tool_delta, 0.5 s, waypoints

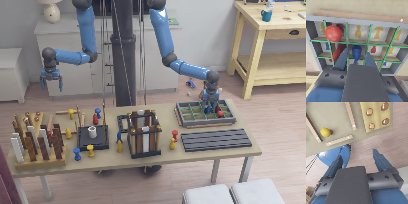R -590 1065 1575, -6 99 -8, -100 -7 -2, 94. L 356 1164 1530, 0 100 0, -100 0 -3, 52. Base. Camera 1226, 1 59 81, 100 -1 0

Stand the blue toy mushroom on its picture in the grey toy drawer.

R500500500 L500511460500500500500 B500500500
